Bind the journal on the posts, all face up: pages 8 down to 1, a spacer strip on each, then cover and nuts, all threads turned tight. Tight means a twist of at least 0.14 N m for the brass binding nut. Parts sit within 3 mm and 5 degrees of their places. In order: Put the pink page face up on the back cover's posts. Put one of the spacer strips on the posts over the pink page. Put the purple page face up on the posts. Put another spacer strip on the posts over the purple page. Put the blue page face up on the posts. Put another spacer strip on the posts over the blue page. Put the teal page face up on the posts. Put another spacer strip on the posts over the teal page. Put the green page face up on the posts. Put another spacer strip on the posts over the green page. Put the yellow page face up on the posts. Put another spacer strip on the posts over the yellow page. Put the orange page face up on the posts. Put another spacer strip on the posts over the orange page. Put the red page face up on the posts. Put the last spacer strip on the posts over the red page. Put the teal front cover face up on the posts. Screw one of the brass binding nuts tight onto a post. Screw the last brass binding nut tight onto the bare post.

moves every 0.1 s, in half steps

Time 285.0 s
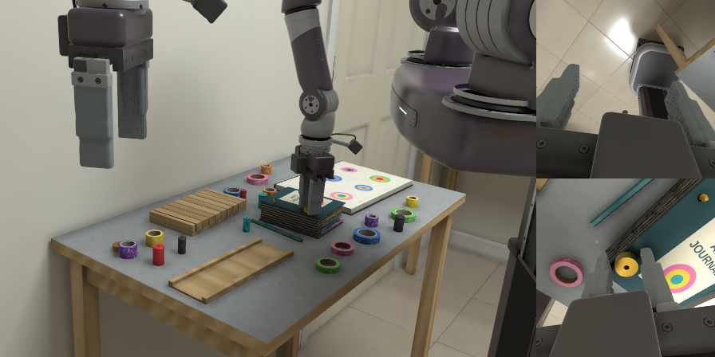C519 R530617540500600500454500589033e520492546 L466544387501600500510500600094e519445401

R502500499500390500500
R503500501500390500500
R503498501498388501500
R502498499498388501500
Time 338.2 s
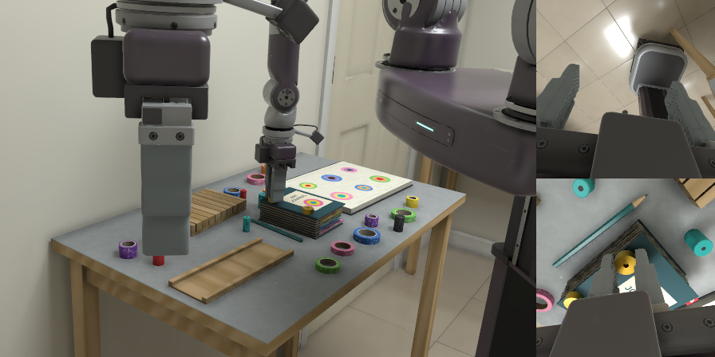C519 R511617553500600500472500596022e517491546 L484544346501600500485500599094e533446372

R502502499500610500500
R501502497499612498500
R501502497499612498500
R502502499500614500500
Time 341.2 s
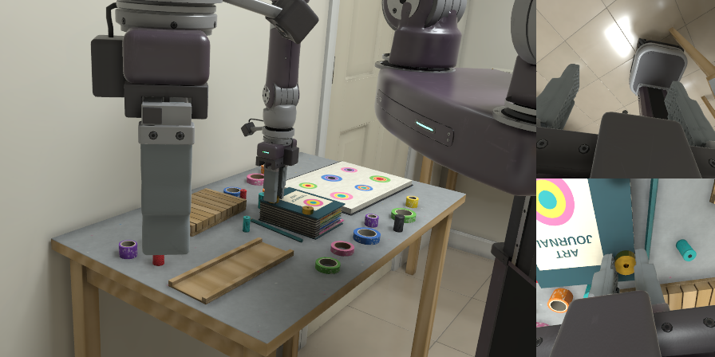C519 R511617553500600500448500414032e518491545 L484544346501600500485500599094e533446372

hold
hold
R502500499500492500500
R502500499500454500500
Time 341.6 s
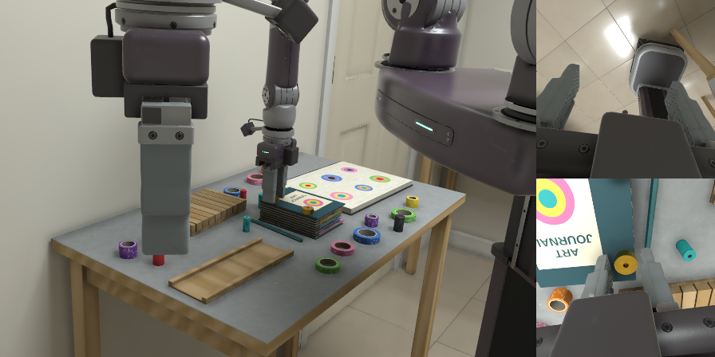C519 R511617553500600500450500413033e517491545 L484544346501600500485500599094e533446372

R504500498500412500500e507502492 Le498500501
R502498499501390502500e515502484 Le498500501
R502496499501386502500e513502485
R503496496498388501500e510502489 Le503504501
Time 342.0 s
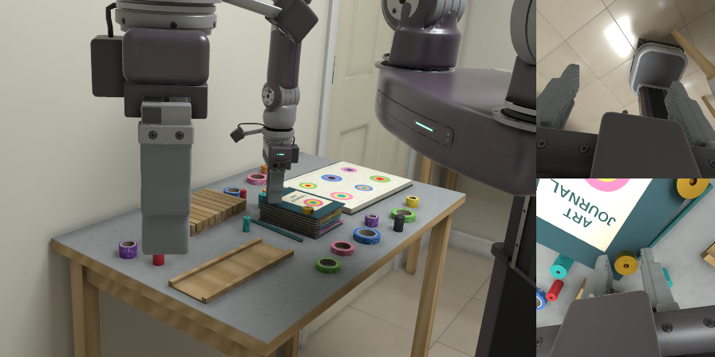C519 R511617553500600501523501403033e519491543 L484544346501600500485500599094e533446372

R502498499498386501500
R500498500498386501500
R502498499500386500500
R502498499501386502500e507502492 Le500498500
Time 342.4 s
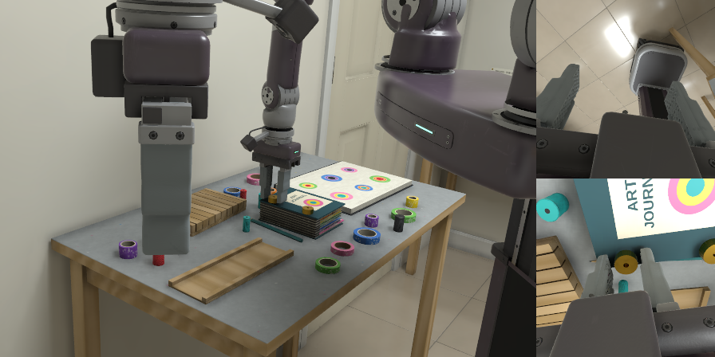C519 R511617553500600500589500454033e520491542 L484544346501600500485500599094e533446373

R502500499499386503500
R502498499498384501500
R502498499500384500500
R502498499500386500500
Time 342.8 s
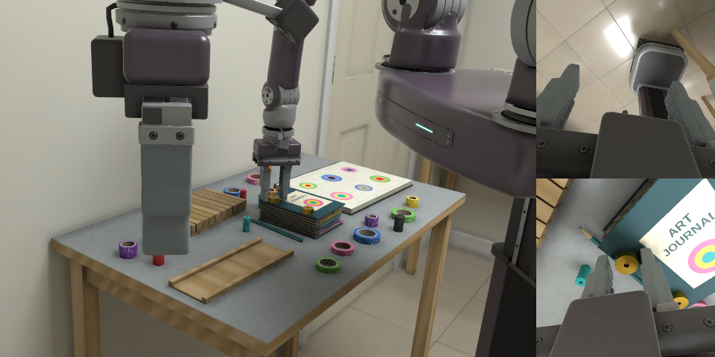C519 R511617553500600500592500538033e522492540 L484544346501600500485500599094e533446372

R504498498500386500500
R502498499501386502500
R502500499499384503500e505502496 Le500498500
R504500498498386501500
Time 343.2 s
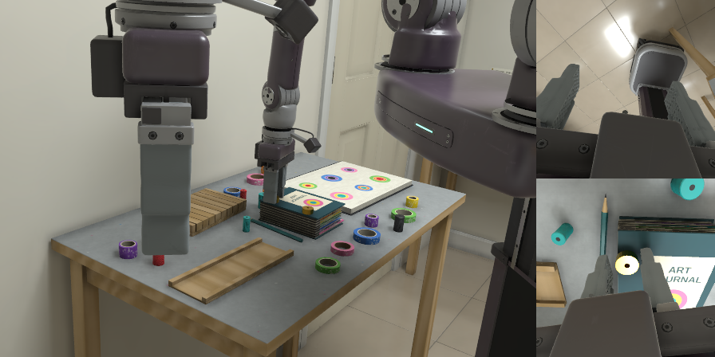C519 R511617552500600500530500595033e522492540 L484544346501600500485500599094e533446372

R503498501500392500500
R503498501500428500500
R502498499500474500480
hold
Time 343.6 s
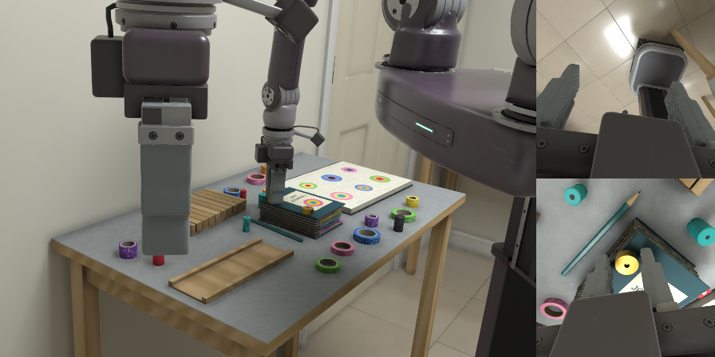C519 R511617552500600499478501597033e522492540 L484544346501600500485500599094e533446372

hold
hold
R502498499501506502500
R502500499500542500500
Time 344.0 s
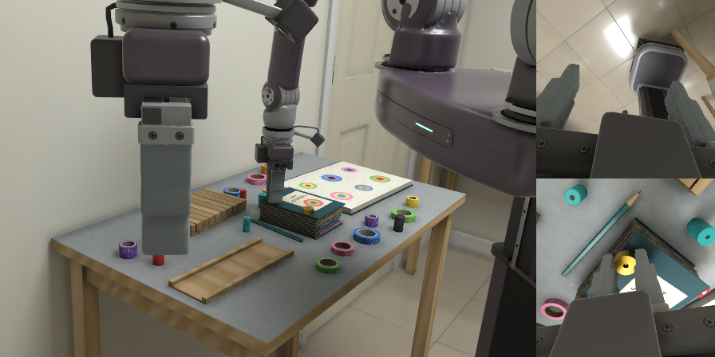C519 R511617552500600500480500598022e522492540 L484544346501600500485500599094e533446372

R502500499500586500500
R502502499502608499500
R502504499499612498500
R502504499500610500500e499506503
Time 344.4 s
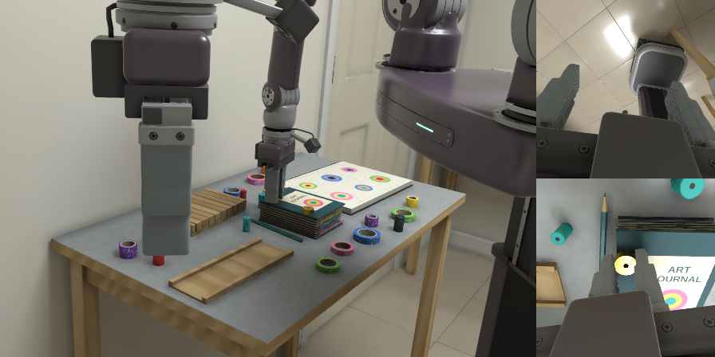C519 R511617552500600500550500586022e521492541 L484544346501600500485500599094e533446372

R500504500500610500500
R501504502499612498500e499506503
R501504502499612498500
R501504502502612499500
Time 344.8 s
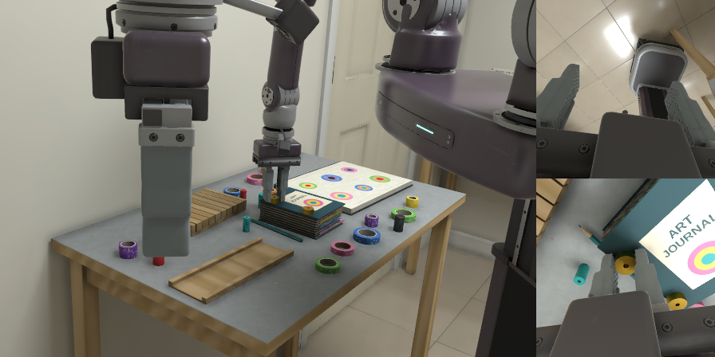C519 R511617552500600499598500520022e521492541 L484544345501600500485500599094e533446372

R503504501502606499500
R503504501500570500500
R503504501500526500500
hold
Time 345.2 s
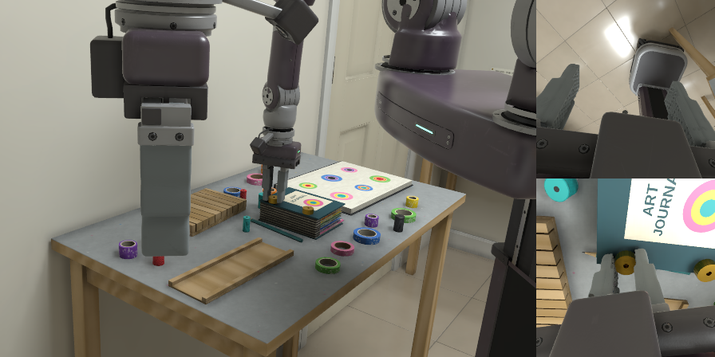C519 R511617552500600500595500468022e521492542 L484544345501600500485500599094e533446372

hold
R503504501500514500500
R503506501500530500500
R503506501500534500500e499506498 Le500498500
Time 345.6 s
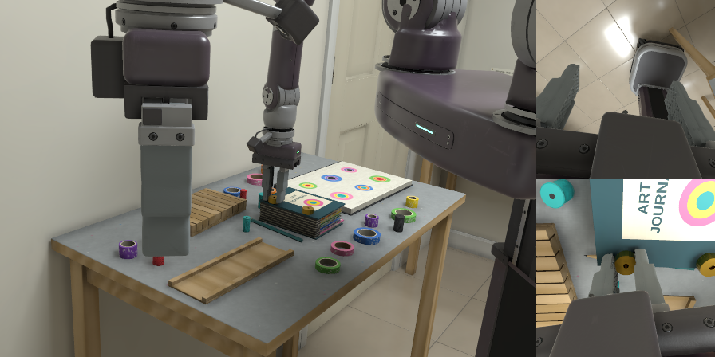C519 R511617552499600500590500457022e520492542 L484544345501600500485500599094e533446372

R503506501500536500500
R503506501500536500500
R503506501500536500500
R503506501500536500500
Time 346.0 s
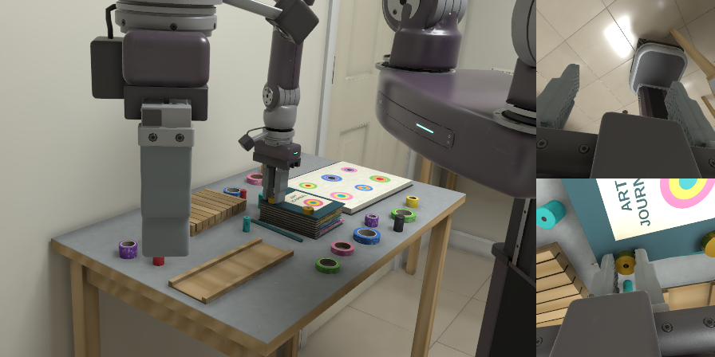C519 R511617552499600500578500437022e520492542 L484544345501600500485500599094e533446372

R503506501500536500500e495506504
R503506501499536498500e495506504
R503506501499536498500
R503506501500536500500
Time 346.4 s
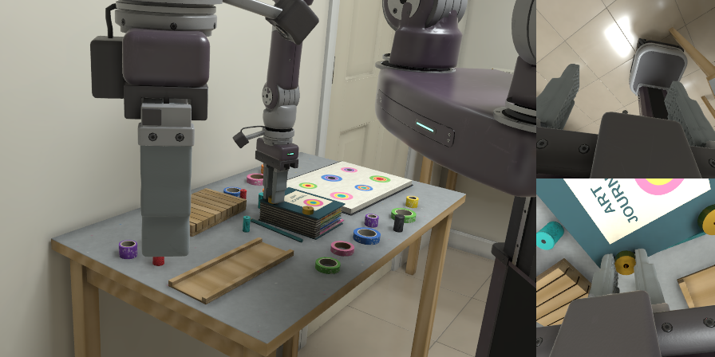C519 R511617552500600499554500416022e520492543 L484544345501600500485500599094e533446372

R503506501500536500500
R503506501502536499500
R503506501502536499500e495504503 Le499500498
R503506501500534500500
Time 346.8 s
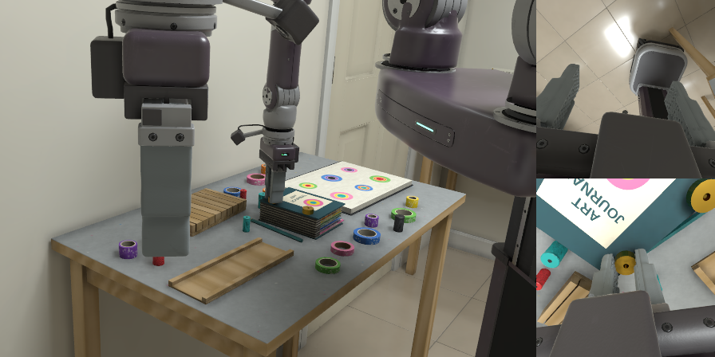C519 R511617552499600500529500404022e519491544 L484544345501600500485500599094e533446372

R503506501500536500500
R503506501500536500500
R503506501500534500500
R503506501500520500500
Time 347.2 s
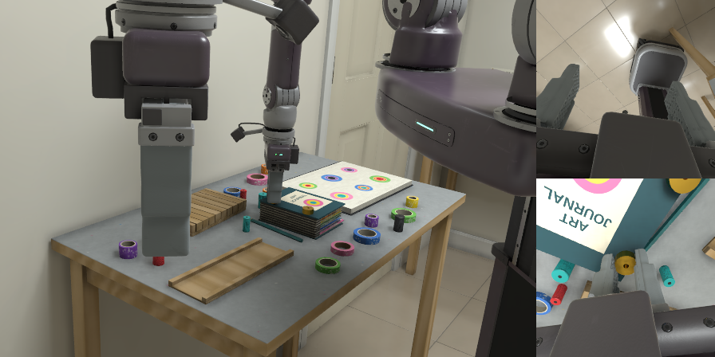C519 R511617552499600500502500400022e519491544 L484544345501600500485500599094e533446372

R503506501500506500500
hold
hold
R501500502
